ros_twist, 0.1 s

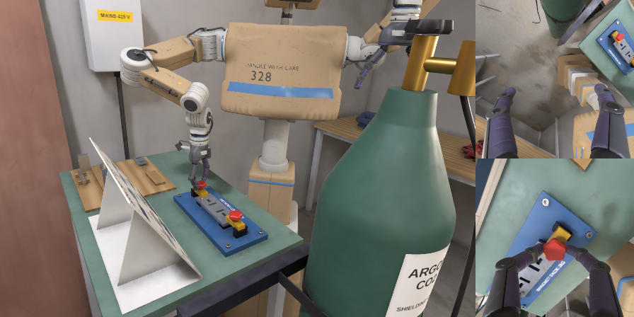R 252 -236 81, 0 0 -100, -98 21 0, 32, tips 0 -24 146, 0 25 146. L 295 285 454, 0 0 -100, 0 -100 0, 126, tips 0 75 146, 0 -74 147. Base. Camera 1123 41 560, -91 -15 -39, -18 98 4

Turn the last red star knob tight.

right_twist: {linear: {x: 0.001, y: 0.006, z: -0.002}, angular: {x: 0.00, y: 0.00, z: -2.24}}
right_gripper: {position: 0.017}
right_thumb: {thumb_x: 0.000, thumb_y: 0.000, thumb_z: 0.000}
right_index: {index_x: 0.000, index_y: 0.000, index_z: 0.000}
left_twist: {linear: {x: 0.000, y: 0.000, z: 0.000}, angular: {x: 0.00, y: 0.00, z: 0.00}}
left_gripper: {position: 0.126}
left_thumb: {thumb_x: 0.000, thumb_y: 0.000, thumb_z: 0.000}
left_index: {index_x: 0.000, index_y: 0.000, index_z: 0.000}
cmd_vel: {linear: {x: 0.000, y: 0.000}, angular: {z: 0.00}}
